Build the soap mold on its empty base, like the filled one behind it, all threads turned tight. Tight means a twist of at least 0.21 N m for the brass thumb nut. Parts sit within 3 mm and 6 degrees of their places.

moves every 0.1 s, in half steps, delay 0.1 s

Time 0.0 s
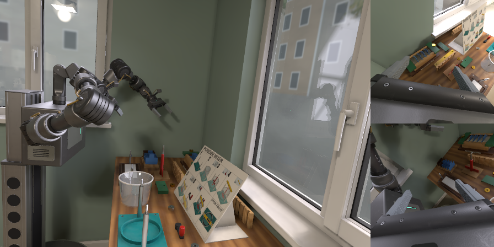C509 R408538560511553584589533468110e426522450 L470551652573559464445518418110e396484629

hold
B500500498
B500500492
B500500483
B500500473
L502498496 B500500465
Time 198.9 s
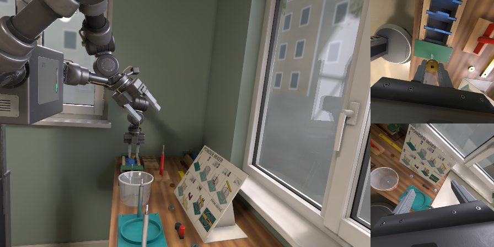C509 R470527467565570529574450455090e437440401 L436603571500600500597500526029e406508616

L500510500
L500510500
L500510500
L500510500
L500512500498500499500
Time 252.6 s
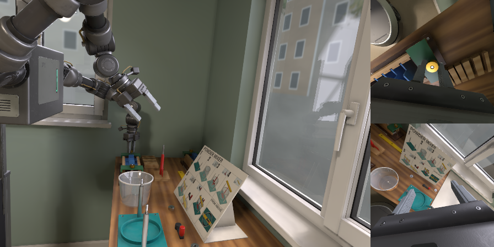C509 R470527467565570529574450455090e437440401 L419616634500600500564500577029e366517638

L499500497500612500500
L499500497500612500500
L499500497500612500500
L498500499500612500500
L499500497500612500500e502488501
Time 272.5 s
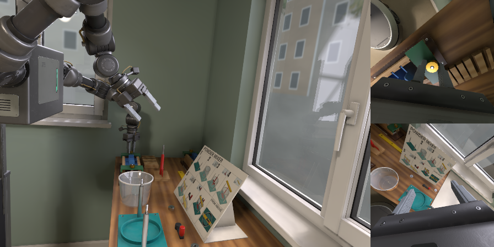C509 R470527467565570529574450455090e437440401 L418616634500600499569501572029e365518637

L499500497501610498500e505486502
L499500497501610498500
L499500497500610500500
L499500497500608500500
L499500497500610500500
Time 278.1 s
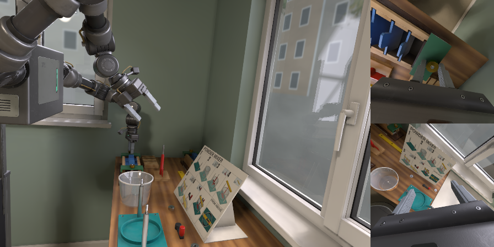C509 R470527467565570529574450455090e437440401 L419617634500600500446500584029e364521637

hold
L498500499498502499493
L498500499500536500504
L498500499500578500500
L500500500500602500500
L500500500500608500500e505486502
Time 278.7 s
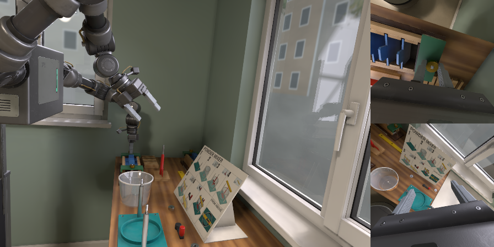C509 R470527467565570529574450455090e437440401 L419617634500600500488500599029e364521637

L500500500500610500500
L499500497500608500500
L499500497500610500500
L499500497500610500500
L499500497500610500500
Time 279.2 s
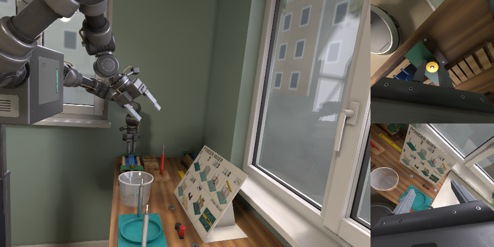C509 R470527467565570529574450455090e437440401 L419617634500600500576500565029e366518638

L499500497500610500500e506488501
L499500497500610500500
L499500497500610500500
L499500497500610500500
L499500497500610500500
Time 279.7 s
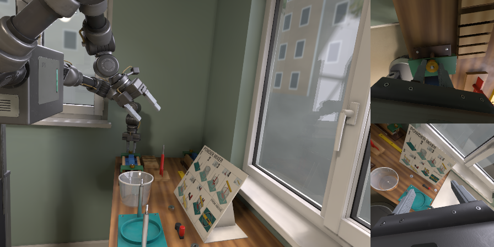C509 R470527467565570529574450455090e437440401 L419617634500600500596500473029e367516638

L499500497500608500500
L499500497500610500500e506486501
L499500497500610500500
L497500497500610500500
L496500498500610500500
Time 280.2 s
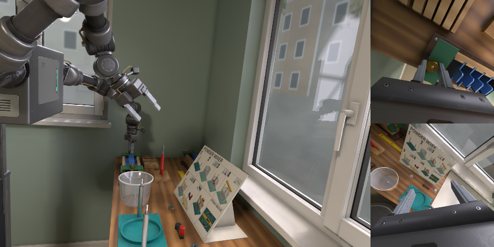C509 R470527467565570529574450455090e437440401 L419617634500600501531501405029e368513638

L498500499500608500500
L498500499500610500500
L498500499500610500500e509486500
L498500499500610500500
L499500497500606500500
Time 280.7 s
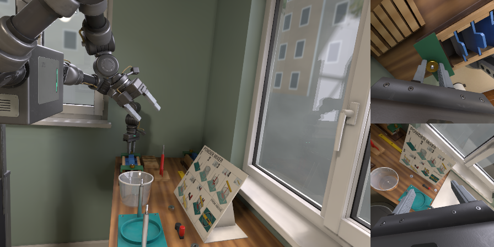C509 R470527467565570529574450455090e437440401 L419617634500600500438500421029e370510638

L499500497500574500500
L499500497500534500500
hold
hold
L500498500500500500500
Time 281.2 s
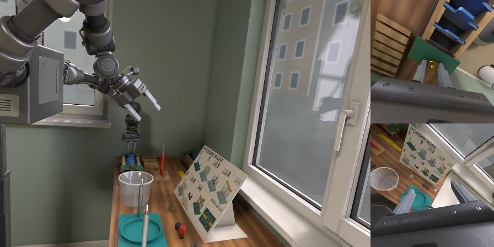C509 R470527467565570529574450455090e437440401 L419617634500600500415500447029e370509638

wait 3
L500498500500498500510
hold
L500498500500500500500
hold
hold
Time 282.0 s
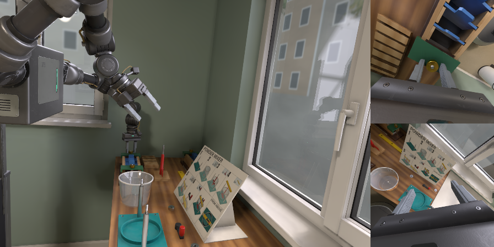C509 R470527467565570529574450455090e437440401 L419617634500600500415500447039e370509638

L498502499500472500500
L499502497500428500500
L498500499500400500500
L498500499500392500500
L500500500500392500500
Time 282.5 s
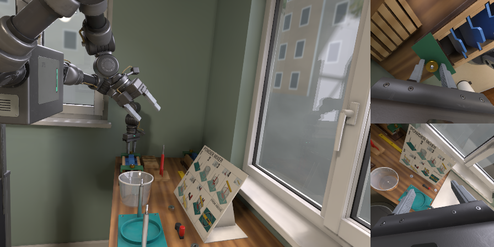C509 R470527467565570529574450455090e437440401 L418617634500600500462500407039e369512638

L500500500499392502500
L500500500499392502500
L501500498500392500500e500502500
L500500500500390500500
L500498500500390500500
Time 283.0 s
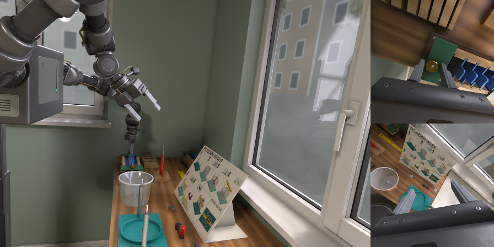C509 R470527467565570529574450455090e437440401 L419617634500600500555500417039e368513638

L498500499500390500500
L500500500500390500500
L500500500500390500500
L500500500500390500500
L498500499500390500500
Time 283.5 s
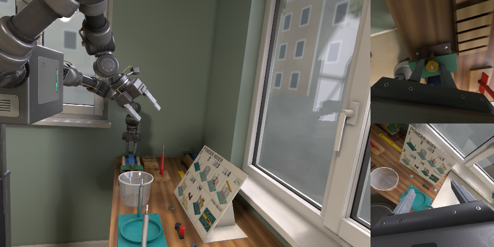C509 R470527467565570529574450455090e437440401 L418617634500600500600500501039e366517638

L500498500500392500500
L500500500500418500500
L500500500500460500500
hold
L501498498500500500481
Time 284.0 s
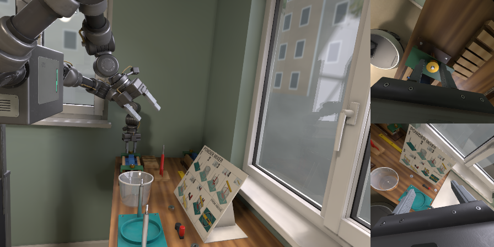C509 R470527467565570529574450455090e437440401 L418617634500600500584500555039e365518637

hold
L500500500
hold
hold
hold
L498500499500532500500e506492501
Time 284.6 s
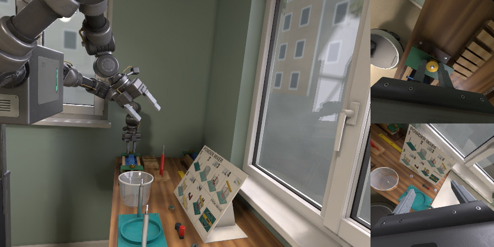C509 R470527467565570529574450455090e437440401 L419617634500600500584500554029e366518637

L498500499500562500500
L498500499500576500500
L498500499500576500500
L498500499500578500500
L498500499500576500500
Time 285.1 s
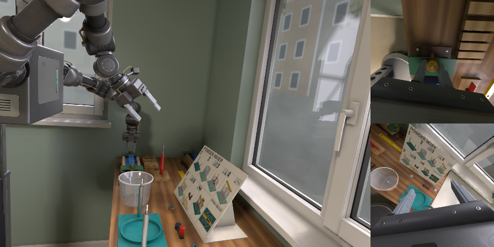C509 R470527467565570529574450455090e437440401 L419617634500600500600500495029e366516638

L498500499500578500500
L498500499500576500500
L498500499500576500500
L498500499500576500500e506488501
L498500499500578500500
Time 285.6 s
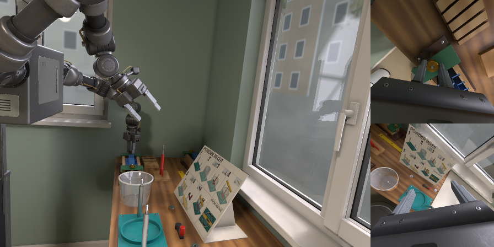C509 R470527467565570529574450455090e437440401 L419617634500600500574500433029e367515638

L498500499500574500500
L498500499500556500500
L498500499500536500500
L498500499500526500500
L498500499500524500500
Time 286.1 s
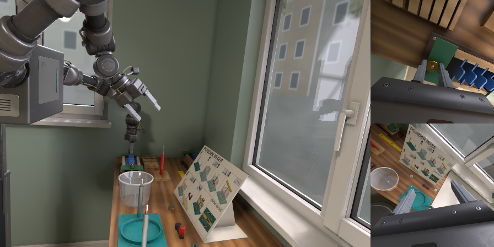C509 R470527467565570529574450455090e437440401 L419617634500600500537500407028e368513638

L500500500500522500500
L500500500500522500500
L500500500500522500500
L501500498500524500500
L501500498500524500490
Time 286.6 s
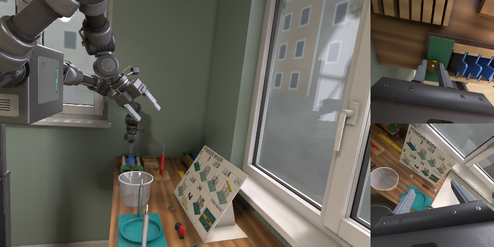C509 R470527467565570529574450455090e437440401 L418617634500600500517500401027e368513638

L501500498500524500500
L501500498500524500500
L501500498500524500500
L501500498500524500500
L501500498500524500500
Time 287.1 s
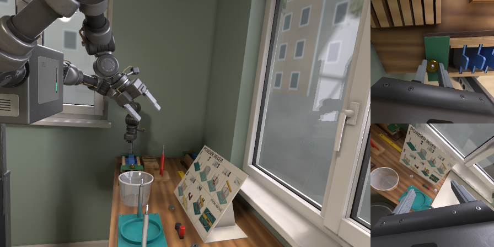C509 R470527467565570529574450455090e437440401 L418617634500600500495500400027e368513638

L501500498500524500500
L501500498500524500500
L501500498501518498500
L500500500500492500500
hold
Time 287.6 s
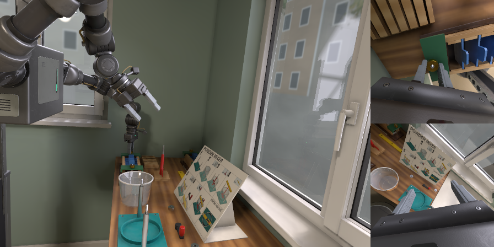C509 R470527467565570529574450455090e437440401 L418617634500600500483500401027e368512638

hold
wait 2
L501500498500504500500
L501500498500508500500
L501500498500510500500
hold
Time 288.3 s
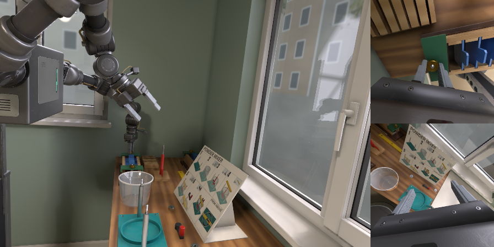C509 R470527467565570529574450455090e437440401 L418617634500600500484500401027e368512638

hold
L500500500500502500512
hold
hold
hold
L500496500
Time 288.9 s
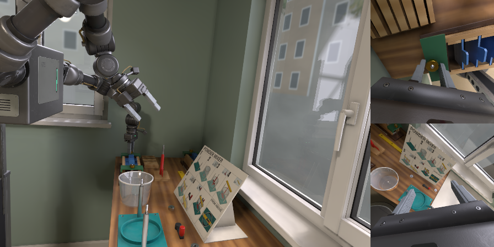C509 R470527467565570529574450455090e437440401 L418617634500600500482500402039e369512638

L500482500
L500464500
L505448504504500495500
L510436513511500490540
L522422525522500479540
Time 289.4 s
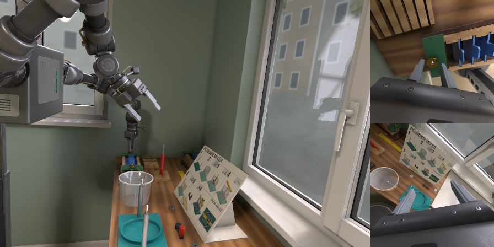C509 R470527467565570529574450455090e437440401 L419609635502600502482503402039e365508640

L530414535532500472540
L533416539533500471540
L534422537529500473536
L528438530521500481500
L521454522515500487500
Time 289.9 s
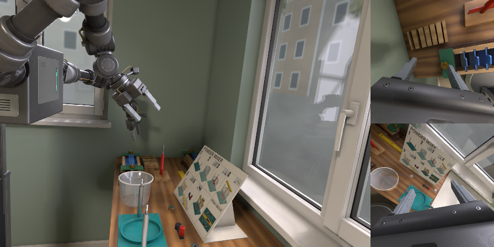C509 R470527467565570529574450455090e437440401 L427588644525593527486531406090e355502642

L510476513
hold
hold
hold
hold
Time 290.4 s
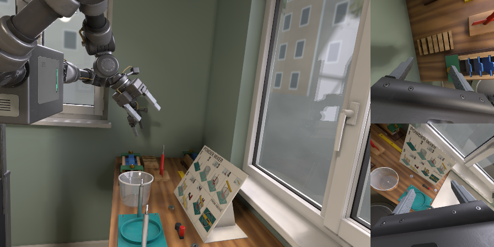C509 R470527467565570529574450455090e437440401 L429583646528591531487535407091e354501642

hold
hold
hold
hold
hold
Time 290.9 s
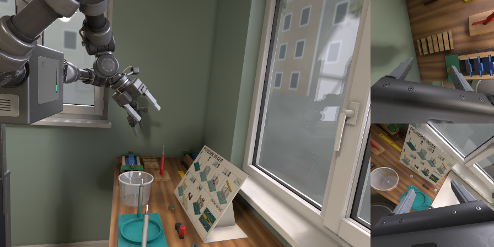C509 R470527467565570529574450455090e437440401 L429584646528591531487535407091e354501642

done
